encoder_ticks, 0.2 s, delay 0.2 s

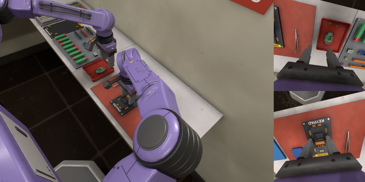R joints 122 5 56 84 106 80 -136, 494 23 827, -2 0 -100, 9 100 0, 44. L joints 128 37 48 90 -33 -90 59, 548 224 864, 0 0 -100, 9 100 0, 50. Torso joints 591. Base. Camera 215 -264 1406, 46 39 -80, 71 -70 6
3432,2103,2688,3002,3251,2963,497,44,3509,2473,2592,3076,1674,1024,2721,50,591,0,0,2048

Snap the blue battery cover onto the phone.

3445,2167,2664,2973,3243,3009,388,60,3508,2472,2592,3075,1674,1024,2721,50,591,0,0,2048
